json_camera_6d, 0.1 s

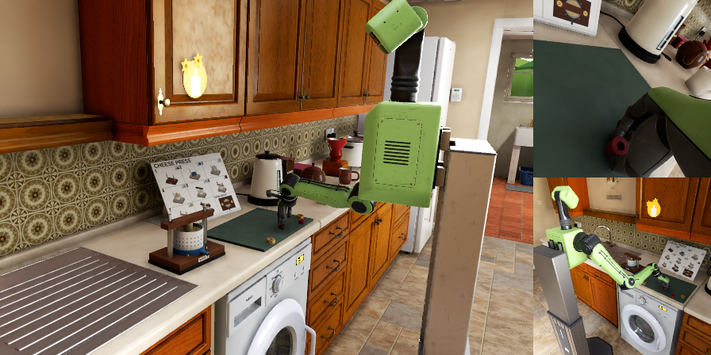R 64 194 1777, -4 97 22, -4 -22 97, 17, tips 15 30 124, 24 62 125, 6 60 125, -10 40 60. Base. Camera 605, 4 -97 -22
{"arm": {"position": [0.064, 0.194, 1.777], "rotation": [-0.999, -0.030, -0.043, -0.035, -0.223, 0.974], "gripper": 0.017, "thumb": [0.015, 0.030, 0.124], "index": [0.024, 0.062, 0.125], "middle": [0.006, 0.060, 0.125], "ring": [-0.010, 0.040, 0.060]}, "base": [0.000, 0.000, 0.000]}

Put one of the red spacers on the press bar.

{"arm": {"position": [0.064, 0.187, 1.776], "rotation": [-0.999, -0.034, -0.026, -0.018, -0.222, 0.975], "gripper": 0.002, "thumb": [0.017, 0.046, 0.118], "index": [0.022, 0.053, 0.123], "middle": [0.006, 0.054, 0.122], "ring": [-0.010, 0.041, 0.057]}, "base": [0.000, 0.000, 0.000]}
